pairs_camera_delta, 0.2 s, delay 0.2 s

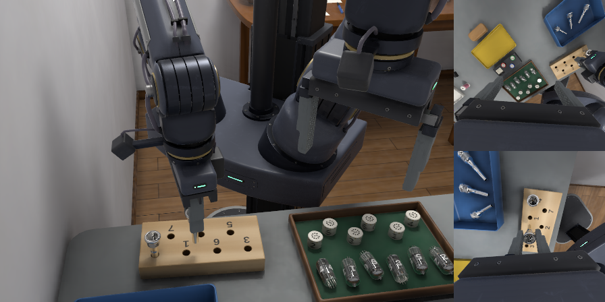R -50 99 702, 0 81 59, -28 -57 77, 25. L 142 8 511, 0 80 59, -83 -33 45, 110. Camera 605, 0 -81 -59

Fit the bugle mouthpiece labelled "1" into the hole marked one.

R: position x=-16 y=+13 z=+7 rotation rx=+0.0 ry=-0.1 rz=+0.1 grip=-13 | L: position x=+0 y=+0 z=+0 rotation rx=-0.1 ry=+0.0 rz=+0.0
